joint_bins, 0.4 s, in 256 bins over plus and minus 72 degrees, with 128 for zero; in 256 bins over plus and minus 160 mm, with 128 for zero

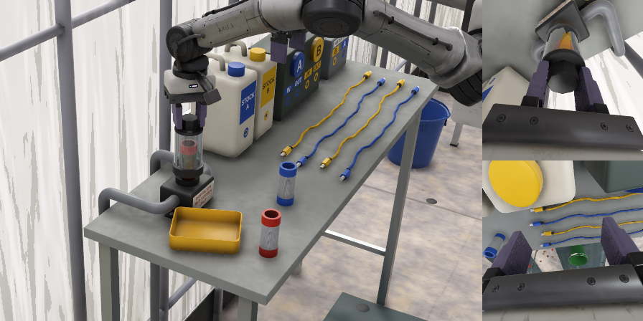R joints 91 7 -83 85 -90 98 -102, 514 59 229, 0 0 -100, 0 -100 0, 94. L joints -45 135 17 85 129 -60 146, 547 465 204, 0 0 -100, 69 72 0, 37. Torso joints 342. Camera -204 1739 948, 38 -78 -49, -88 -47 5

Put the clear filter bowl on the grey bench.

128 128 128 128 128 128 128 255 130 128 129 128 128 126 125 1 128
